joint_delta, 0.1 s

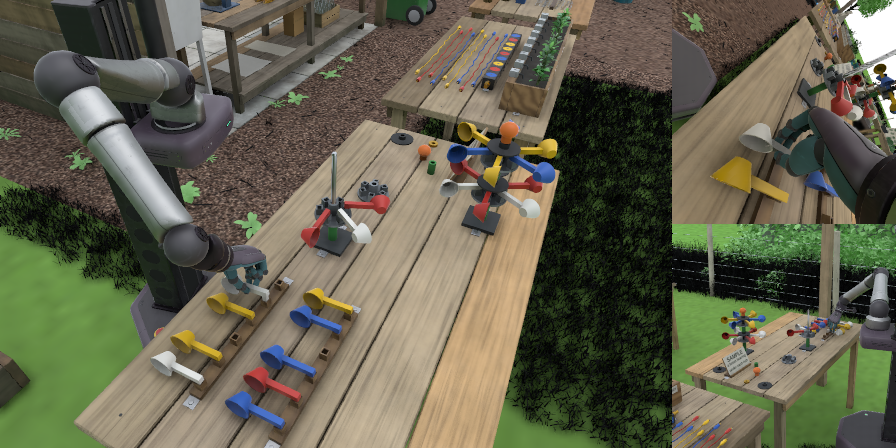R joints 88 66 42 85 -6 59 -135, 369 -346 55, 20 -6 -98, 26 97 -1, 7, tips 14 35 124, 24 56 125, 6 58 124, -10 41 63, -21 39 57. Torso joints 686. Base. Camera 689 -953 827, -15 73 -66, 97 22 2

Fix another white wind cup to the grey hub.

R508454520525511528510493t502518494i498490496m500493497r500500498l500500498 B500500500
